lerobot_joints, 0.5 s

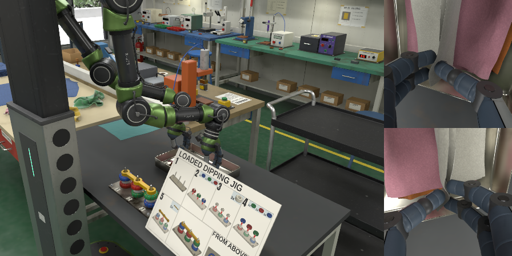R joints 24 -2 88 -8 -107 -22, 407 -368 75, 29 -2 -96, 96 -5 29, 0, tips 0 -12 144, 12 7 144, -12 1 147. L joints -49 25 51 17 -93 44, 419 -166 75, 28 -1 -96, -96 5 -28, 1, tips 0 -7 142, 12 -22 145, -12 -27 145. Torso joints 791. Base. Camera -626 -1132 814, 69 60 -41, 66 -75 2
{"right_j1.pos": 23.9, "right_j2.pos": -2.4, "right_j3.pos": 87.6, "right_j4.pos": -8.5, "right_j5.pos": -106.9, "right_j6.pos": -21.6, "right_grip.pos": 0, "right_thumb_x.pos": 0.0, "right_thumb_y.pos": -11.8, "right_thumb_z.pos": 143.8, "right_index_x.pos": 11.5, "right_index_y.pos": 6.9, "right_index_z.pos": 144.2, "right_middle_x.pos": -11.5, "right_middle_y.pos": 0.6, "right_middle_z.pos": 146.5, "left_j1.pos": -48.5, "left_j2.pos": 25.0, "left_j3.pos": 51.2, "left_j4.pos": 16.6, "left_j5.pos": -93.0, "left_j6.pos": 44.1, "left_grip.pos": 0, "left_thumb_x.pos": 0.0, "left_thumb_y.pos": -6.6, "left_thumb_z.pos": 141.9, "left_index_x.pos": 11.5, "left_index_y.pos": -21.6, "left_index_z.pos": 145.4, "left_middle_x.pos": -11.5, "left_middle_y.pos": -27.0, "left_middle_z.pos": 145.5, "t1.pos": 790.8, "forward.pos": 0.0, "left.pos": 0.0, "turn_left.pos": 0.0}

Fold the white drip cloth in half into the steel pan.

{"right_j1.pos": 24.4, "right_j2.pos": -3.3, "right_j3.pos": 86.7, "right_j4.pos": -9.0, "right_j5.pos": -106.4, "right_j6.pos": -21.9, "right_grip.pos": 0, "right_thumb_x.pos": 0.0, "right_thumb_y.pos": -8.0, "right_thumb_z.pos": 142.7, "right_index_x.pos": 11.5, "right_index_y.pos": 6.7, "right_index_z.pos": 144.7, "right_middle_x.pos": -11.5, "right_middle_y.pos": -5.7, "right_middle_z.pos": 143.2, "left_j1.pos": -49.1, "left_j2.pos": 24.7, "left_j3.pos": 49.8, "left_j4.pos": 17.6, "left_j5.pos": -92.3, "left_j6.pos": 44.1, "left_grip.pos": 0, "left_thumb_x.pos": 0.0, "left_thumb_y.pos": -7.1, "left_thumb_z.pos": 141.6, "left_index_x.pos": 11.5, "left_index_y.pos": -20.2, "left_index_z.pos": 144.7, "left_middle_x.pos": -11.5, "left_middle_y.pos": -26.8, "left_middle_z.pos": 145.5, "t1.pos": 790.8, "forward.pos": 0.0, "left.pos": 0.2, "turn_left.pos": 0.0}
